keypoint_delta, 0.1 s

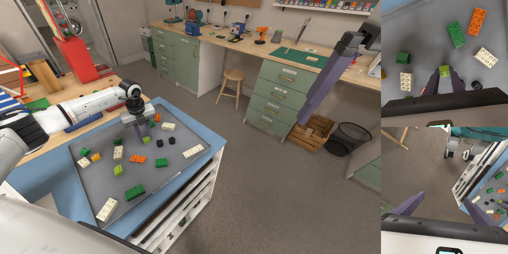R 269 179 183, 0 100 0, -94 0 34, 128. L -211 542 469, 0 100 0, 86 0 50, 31. Base. Head 20 45. Camera 1367, 0 71 71, 100 0 0

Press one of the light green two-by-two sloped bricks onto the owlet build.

L500500500491500495509500505 B500500500 E499500
